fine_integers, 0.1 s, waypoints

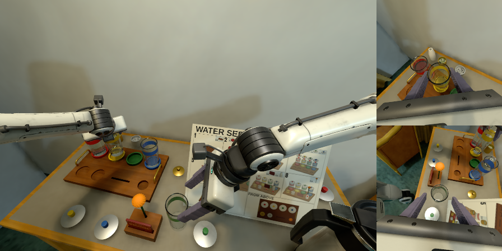R 367 -70 162, 20 46 -87, 91 -42 -1, 82. L 724 176 151, 68 19 -71, 27 -96 0, 67. Base. Head -14 38. Camera 154 -21 588, 77 -19 -61, -24 -97 0
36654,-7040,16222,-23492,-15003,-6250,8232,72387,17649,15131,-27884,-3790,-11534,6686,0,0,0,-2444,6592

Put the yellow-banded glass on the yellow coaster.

36669,-7078,16244,-23504,-14992,-6262,8232,72231,18153,15023,-27745,-4119,-11490,5688,0,1,-2,-2399,6577
